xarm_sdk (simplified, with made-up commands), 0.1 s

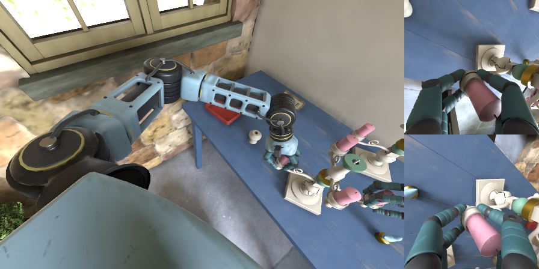R 508 -283 935, -6 38 -92, -14 91 38, 16, tips 19 -16 130, 19 17 130, -19 18 130, -19 -17 130. L 465 -23 935, 6 -37 -93, 14 -91 38, 18, tips 19 16 129, 19 -18 131, -19 -16 131, -19 14 130. Base. Camera 113 43 1422, 46 36 -81, 61 -79 0
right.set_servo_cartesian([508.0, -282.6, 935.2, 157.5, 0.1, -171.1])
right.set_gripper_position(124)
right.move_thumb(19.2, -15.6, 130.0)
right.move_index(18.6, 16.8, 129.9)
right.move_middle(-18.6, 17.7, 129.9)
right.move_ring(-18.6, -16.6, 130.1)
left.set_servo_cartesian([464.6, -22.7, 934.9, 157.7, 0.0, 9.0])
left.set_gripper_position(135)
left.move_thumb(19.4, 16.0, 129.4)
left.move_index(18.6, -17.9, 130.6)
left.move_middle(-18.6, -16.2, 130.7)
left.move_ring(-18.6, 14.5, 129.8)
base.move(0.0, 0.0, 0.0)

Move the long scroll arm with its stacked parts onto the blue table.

right.set_servo_cartesian([507.9, -283.6, 936.7, 158.0, 0.0, -171.1])
right.set_gripper_position(6)
right.move_thumb(18.0, 12.2, 114.2)
right.move_index(18.6, -23.2, 102.9)
right.move_middle(-18.6, -22.2, 102.9)
right.move_ring(-18.6, 23.3, 103.2)
left.set_servo_cartesian([464.3, -21.6, 936.9, 158.4, -0.1, 9.1])
left.set_gripper_position(21)
left.move_thumb(18.4, -11.1, 115.4)
left.move_index(18.6, 24.5, 101.0)
left.move_middle(-18.6, 25.4, 100.4)
left.move_ring(-18.6, -24.6, 102.8)
base.move(0.0, -0.1, 0.0)
